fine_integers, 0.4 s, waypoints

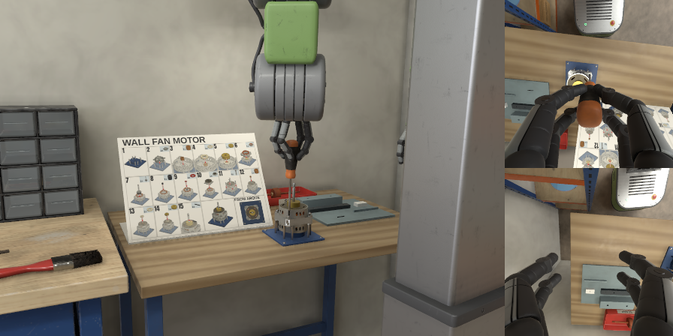R 380 -508 208, 0 1 -100, 5 100 1, 90, tips 18 -53 146, 18 53 147, -18 53 147, -18 -53 147. L 468 -106 239, 0 0 -100, 6 100 0, 7, tips 19 12 145, 18 -11 146, -18 -10 145, -18 12 145. Base. Camera -458 600 423, 83 -52 -19, -53 -85 1
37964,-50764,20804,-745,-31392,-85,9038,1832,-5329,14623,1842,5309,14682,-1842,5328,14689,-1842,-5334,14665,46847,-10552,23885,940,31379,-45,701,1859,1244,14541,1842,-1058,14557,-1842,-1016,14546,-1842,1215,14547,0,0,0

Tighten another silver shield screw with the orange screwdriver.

37975,-50776,20817,-745,-31390,-85,9121,1877,-5302,14619,1842,5330,14668,-1842,5419,14672,-1842,-5351,14650,46677,-10446,24085,1264,31389,-16,0,1765,241,14090,2142,634,13769,-1542,668,13790,-1542,-787,13654,21,-11,-1
